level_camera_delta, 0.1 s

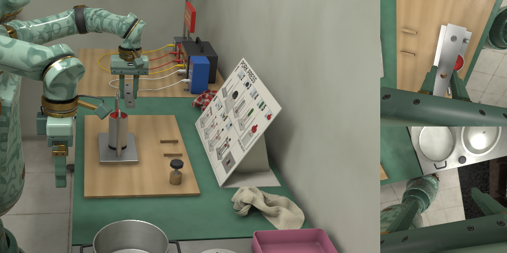R -212 577 938, 0 100 0, 17 0 -99, 110. L -136 668 1528, 0 100 0, -99 0 -17, 28. Base. Camera 875, 4 45 89, 100 -8 0

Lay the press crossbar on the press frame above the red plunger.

R500500500 L500498499500500500490
